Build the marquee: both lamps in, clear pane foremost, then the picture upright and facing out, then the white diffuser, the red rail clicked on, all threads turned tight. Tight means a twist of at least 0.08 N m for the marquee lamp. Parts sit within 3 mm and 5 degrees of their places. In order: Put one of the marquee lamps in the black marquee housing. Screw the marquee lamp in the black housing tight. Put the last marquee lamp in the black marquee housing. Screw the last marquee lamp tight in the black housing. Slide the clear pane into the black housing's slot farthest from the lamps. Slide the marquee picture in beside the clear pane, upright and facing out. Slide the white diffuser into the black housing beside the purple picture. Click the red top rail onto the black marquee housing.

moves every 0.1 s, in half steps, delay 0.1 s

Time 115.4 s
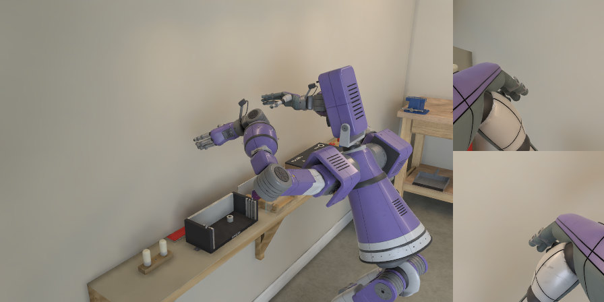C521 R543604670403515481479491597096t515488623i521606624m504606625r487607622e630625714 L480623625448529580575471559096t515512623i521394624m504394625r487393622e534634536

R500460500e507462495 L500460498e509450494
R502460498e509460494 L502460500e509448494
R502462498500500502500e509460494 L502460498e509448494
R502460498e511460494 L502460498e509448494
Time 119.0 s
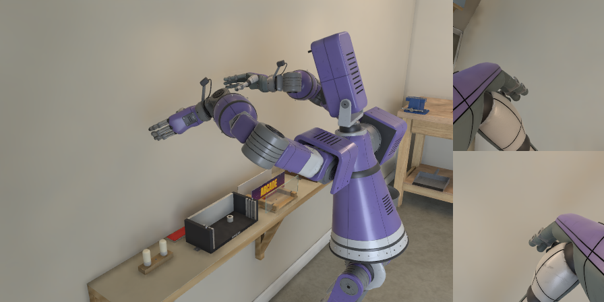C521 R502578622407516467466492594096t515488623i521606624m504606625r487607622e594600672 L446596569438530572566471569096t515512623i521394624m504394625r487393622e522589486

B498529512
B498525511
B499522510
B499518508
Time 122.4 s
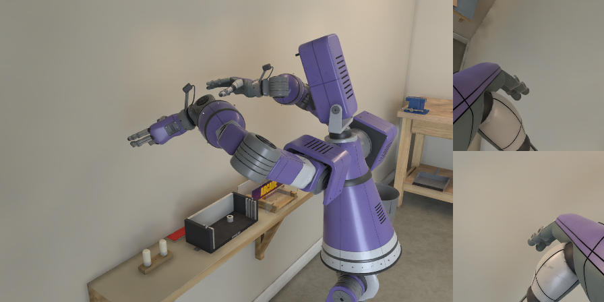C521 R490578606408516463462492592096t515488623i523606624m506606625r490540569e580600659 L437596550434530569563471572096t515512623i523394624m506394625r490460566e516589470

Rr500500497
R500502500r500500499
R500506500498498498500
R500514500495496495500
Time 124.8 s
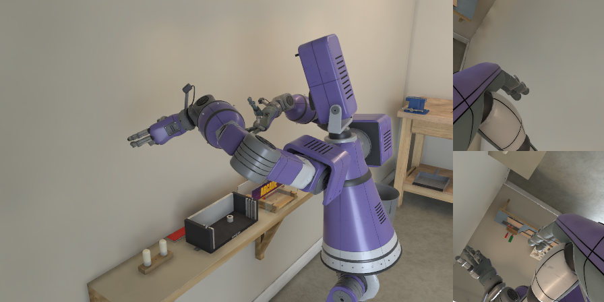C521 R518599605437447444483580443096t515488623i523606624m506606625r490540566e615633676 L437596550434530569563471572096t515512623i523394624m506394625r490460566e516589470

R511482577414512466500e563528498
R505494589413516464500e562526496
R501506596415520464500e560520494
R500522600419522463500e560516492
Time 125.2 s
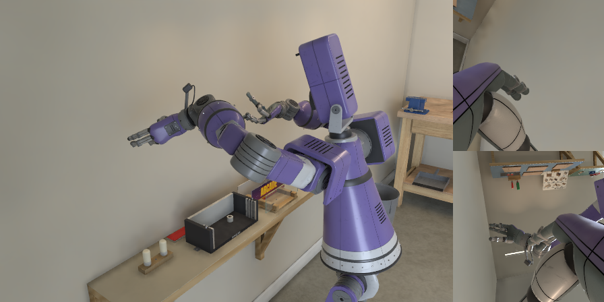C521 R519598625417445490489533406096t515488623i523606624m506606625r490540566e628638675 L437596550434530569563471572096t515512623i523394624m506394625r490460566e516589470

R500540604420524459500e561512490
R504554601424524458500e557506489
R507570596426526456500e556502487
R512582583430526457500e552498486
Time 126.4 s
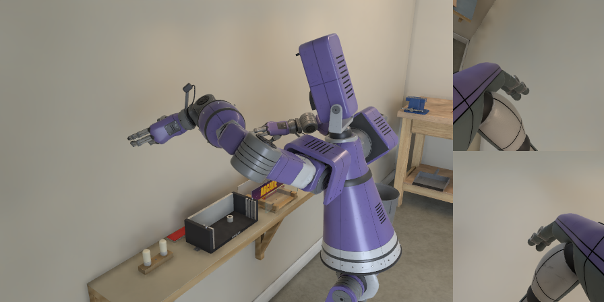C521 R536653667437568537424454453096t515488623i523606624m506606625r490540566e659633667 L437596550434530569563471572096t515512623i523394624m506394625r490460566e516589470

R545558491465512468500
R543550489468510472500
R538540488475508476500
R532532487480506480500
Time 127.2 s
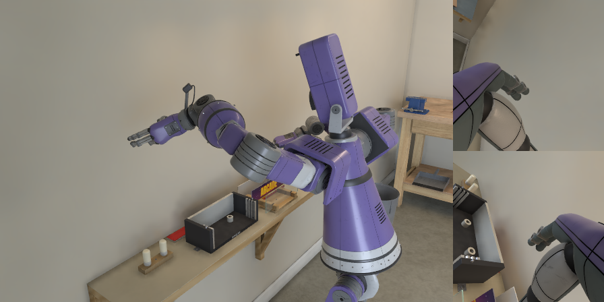C521 R552670661465592514408468476096t515488623i523606624m506606625r490540566e664628664 L437596550434530569563471572096t515512623i523394624m506394625r490460566e516589470

R502500500500500498500
hold
hold
hold
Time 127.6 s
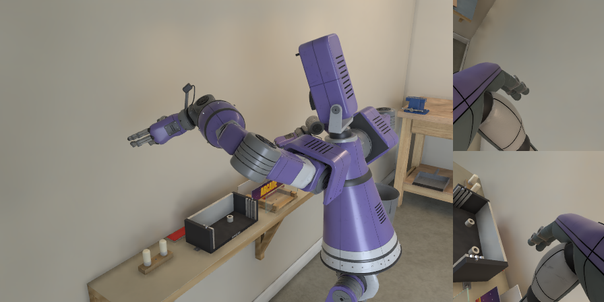C521 R552670661465593514408469476096t515488623i523606624m506606625r490540566e664628664 L437596550434530569563471572096t515512623i523394624m506394625r490460566e516589470

hold
L501506504504502497500
L502516510509504492500e498506498
L503528516516508487500e498508498
L505538524525510481500e497514495
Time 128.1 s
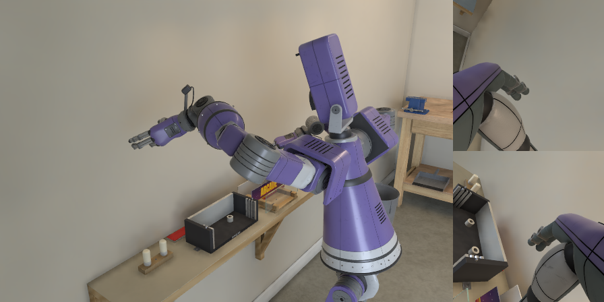C521 R552670661465593514408469476096t515488623i523606624m506606625r490540566e664628664 L437600552438529573563463568096t515512623i523394624m506394625r490460566e516590470

L511548533533512473500e495518493
L516554540540514466500e492524491
L522554547551516459500e492530489
L525552552560514453500e490534490
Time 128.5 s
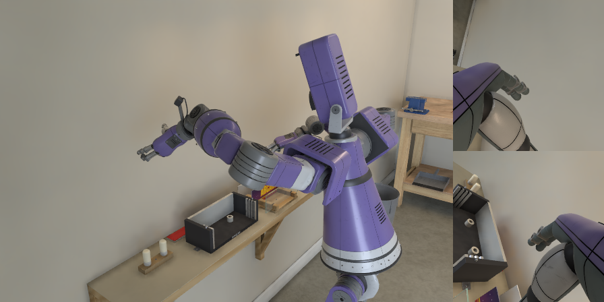C521 R552670661465593514408469476096t515488623i523606624m506606625r490540566e664628664 L441610561452518586555430545096t515512623i523394624m506394625r490460566e514595468

L527544554568512450500e490538490
L529536553576508442500e490540490
L524524548583504437500e488544492
L516510542588498431500e488546492
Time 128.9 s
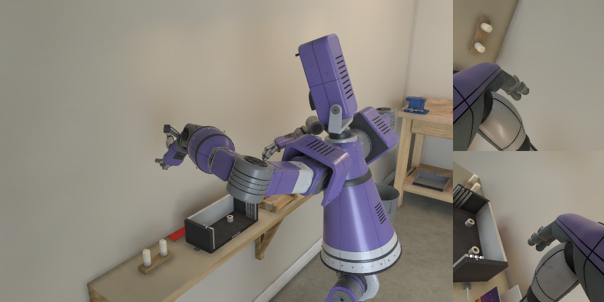C521 R552670661465593514408469476096t515488623i523606624m506606625r490540566e664628664 L447617573458485590520402493096t515512623i523394624m506394625r490460566e512603466

L502506530591490427500e485556495
L485502517595484422500e484558499
L466510503595476416500
L448526484593468414500
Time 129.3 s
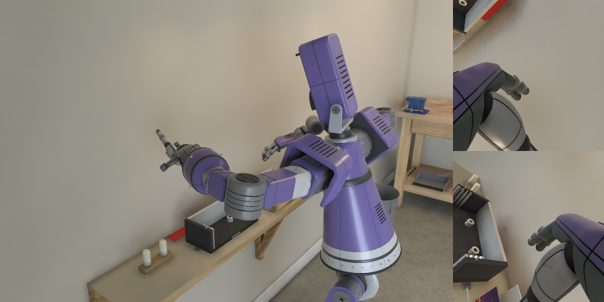C521 R552670661465593514408469476096t515488623i523606624m506606625r490540566e664628664 L443617576431462561473434429096t515512623i523394624m506394625r490460566e508614466

L439546469589462413500
L433574458584454412500
L435606448576446411500
L442618446576442411500e484560520
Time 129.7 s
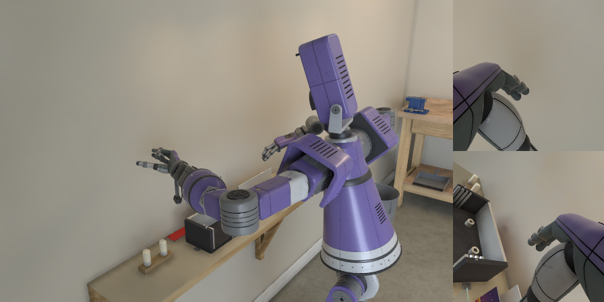C521 R552670661465593514408469476096t515488623i523606624m506606625r490540566e664628664 L428634565401495515484508402096t515512623i523394624m506394625r490460566e505627468

L446606456587440413500e478566531
L456594472592438419500e472568542
L474596491589438423500e470564553
L490590512584442430500e469558561
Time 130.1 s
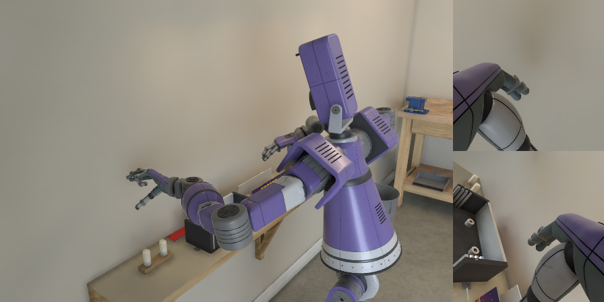C521 R552670661465593514408469476096t515488623i523606624m506606625r490540566e664628664 L419659558418556489548558434096t515512623i523394624m506394625r490460566e500641477

L504572528579444437500e469548567
L516570542571446439500e468542574
L526554550559450447500e472530573
L533540551546456456500e475520568
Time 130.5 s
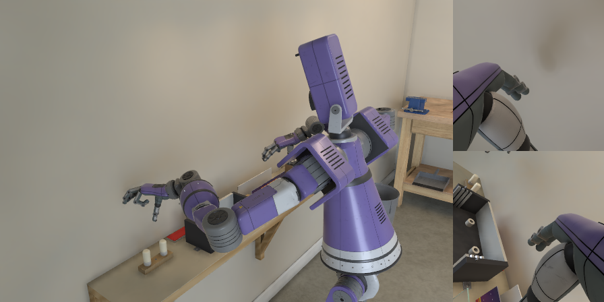C521 R552670661465593514408469476096t515488623i523606624m506606625r490540566e664628664 L423675566453588502588547492096t515512623i523394624m506394625r490460566e493650491

L538534547537460460500e478514564
L537526542526466466500e484510554
L532514537519474474500e487504547
L526512529513480481500e491502536
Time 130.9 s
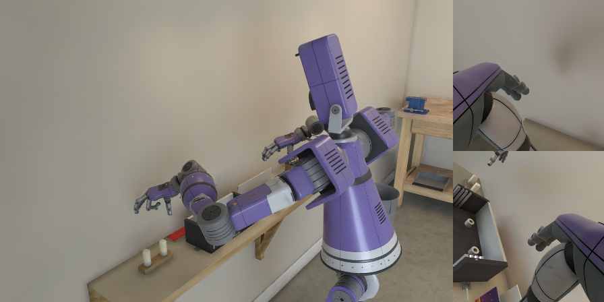C521 R552670661465593514408469476096t515488623i523606624m506606625r490540566e664628664 L432681576475596514595521525096t515512623i523394624m506394625r490460566e490652503

L520508518507486486500e493502526
L512500510505492493500e497500515
Le499500506
hold
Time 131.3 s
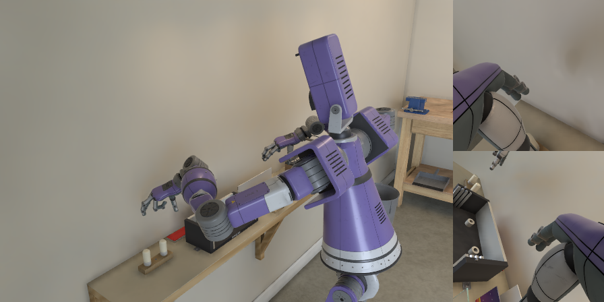C521 R552670661465593514408469476096t515488623i523606624m506606625r490540566e664628664 L435682579480597517594514532096t515512623i523394624m506394625r490460566e489652507

hold
hold
Rt500502501i500495501m500498500 L500528500500500500500t500498501i500505501m500502500
Rt500507501i500489501m500492500 L500558500t500493501i500511501m500508500
Rt500511501i501486501m500488500 L500580500t500489501i501514501m500512500
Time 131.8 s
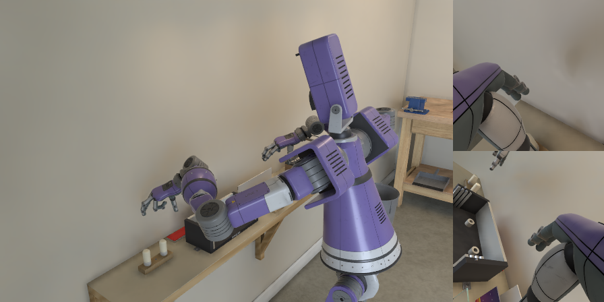C521 R552670661465593514408469476096t515489623i523602625m506605625r490540566e664628664 L435687579480597516594514532096t515511623i523398625m506395625r490460566e490654507

Rt500513501i501488500m500488500 L498578500t500487501i501512500m500512500
Rt500512500i500489500m500488500 L500572500t500488500i500511500m500512500e508520500
Rt500512500i500489500m500488500 L502556500t500488500i500511500m500512500
Rt500512500i500489500m500488500 L500530500t500488500i500511500m500512500
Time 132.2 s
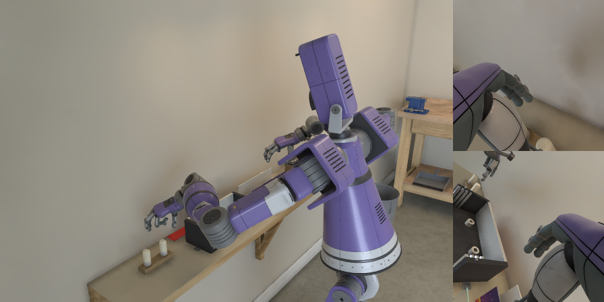C521 R552670661465593514408469476068t515504625i524586626m506589625r490540566e664628664 L435702579480597516594514532068t515496625i524414626m506411625r490460566e492659507

Rt500511500i500496500m500489500 L500510500t500489500i500504500m500511500
Rt500504500i500496500m500495500 Lt500496500i500504500m500505500
Rt500503500m500496500 L500500500t500497500m500504500
Rt500499500i500499500m500499500 Lt500501500i500501500m500501500
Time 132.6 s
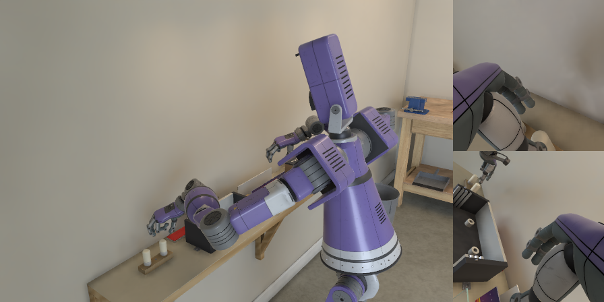C521 R552670661465593514408469476048t515515625i524578626m506578625r490540566e664628664 L435705579480597516594514532048t515485625i524422626m506422625r490460566e492660507

Rt500510499i499495499m500494499r500500499 L500512500t500490499i499505499m500506499r500500498
Rt500501500i500499500m500499500r499500500 L499530496t500499500i500501500m501500500r500500499
Rt500507499i500496499m500497499r500500499 L501542496t500493499i500504499m500503499
Rt500497500i500502500m500502500r500500501 L501540496t500503500i500498500m500498500r500500501
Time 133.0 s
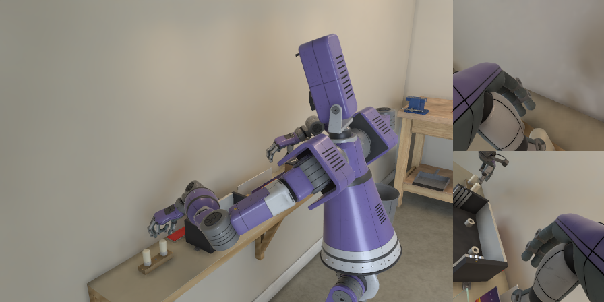C521 R552670661465593514408469476040t515519624i523575625m506574625r490540566e664628664 L435709579480597516594514532040t515481624i523425625m506425625r490460565e493662507

Ri500502500 L500534498i500498500
L500530500
L500520500
L500508500
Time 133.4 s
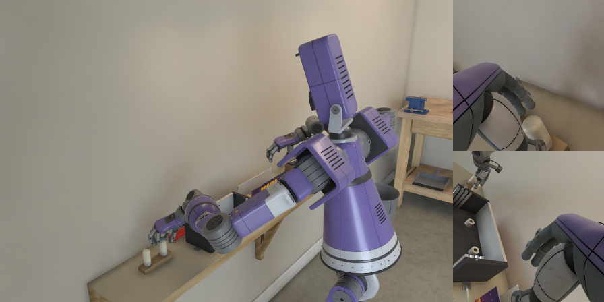C521 R552670661465593514408469476044t515518624i524576625m506576625r490540566e664628664 L435716578480597516594514532043t515482624i524424625m506424625r490460566e494664508

hold
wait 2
Lt500495500i500504500m500504500
hold
Li500504500m500504500
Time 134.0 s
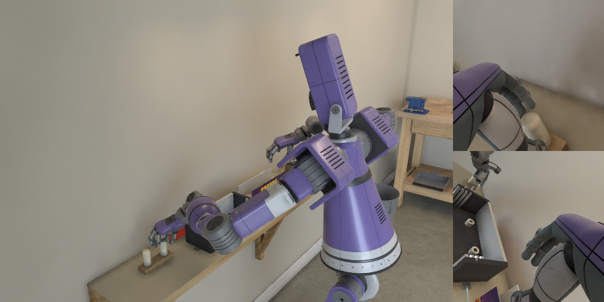C521 R552670661465593514408469476044t515517624i524576625m506576625r490540566e664628664 L435717578480597516594514532040t515481624i524426625m506426625r490460566e494664508

Lt500496500i500504500m500504500
Li500504500m500504500
Lt500497500i500504500m500504500
Lt500497500i500504500m500504500
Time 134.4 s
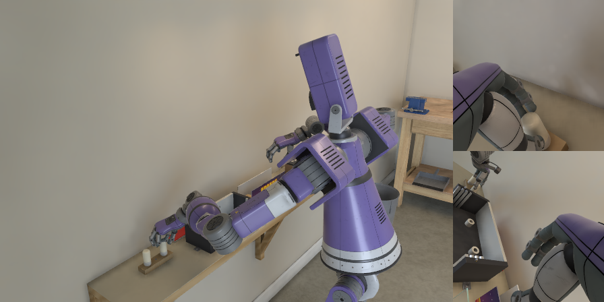C521 R552670661465593514408469476044t515517624i524576625m506576625r490540566e664628664 L435717578480597516594514532030t515476624i524431625m506431625r490460566e494664508

Lt500496500i500504500m500504500
Li500504500m500504500
Lt500496500i500504500m500504500
Lt499501500i500502500m500499500
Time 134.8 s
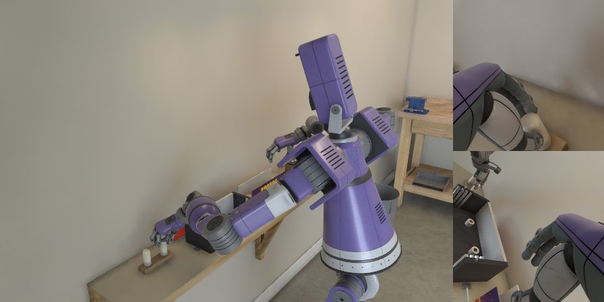C521 R552670661465593514408469476044t515517624i524576625m506576625r490540566e664628664 L435717578480597516594514532023t516473624i524435625m506435625r490460566e494664508

Lt500495499m500501500r500500499
Lt501489497i499503498m500504498r500500497
Lt501487496i499504498m500505498
L500490500t501491498i499504499r500500497
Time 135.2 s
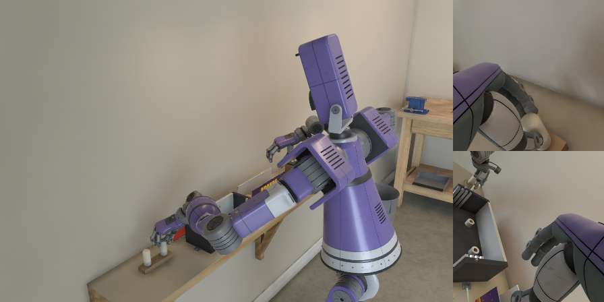C521 R552670661465593514408469476044t515517624i524576625m506576625r490540566e664628664 L435717578480597516594514532021t515472624i523435625m506436625r490460564e494664508

L500470500i500505499r500500497
L500442500
L500416500t500490498r500500497e484464491
L502402502
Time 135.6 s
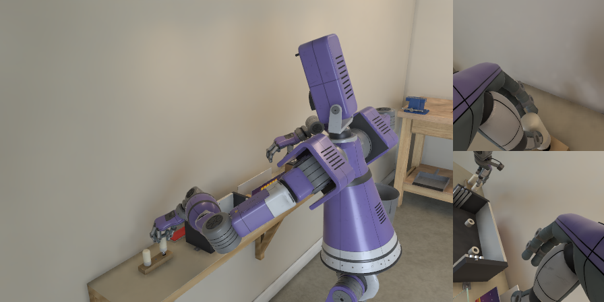C521 R552670661465593514408469476044t515517624i524576625m506576625r490540566e664628664 L435708578480597517594514532021t516472624i524436625m506436625r490460561e492660506

L507400507i499505499m500505499r500499497
L523412522t501489497i499506499m500506498r500499497
L543430542t501488497
L561454561t501487496r500499498e489498555
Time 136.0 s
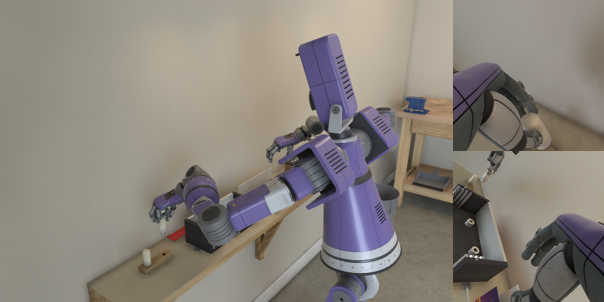C521 R552670661465593514408469476044t515517624i524576625m506576625r490540566e664628664 L439688582480596517594514532020t515471624i524436625m506436625r490459557e489655510

L571480571i499506498m500507498e495508566
R500500500 L574496573r500498499e500516573
L574500573e507518576
L576502575e510516580
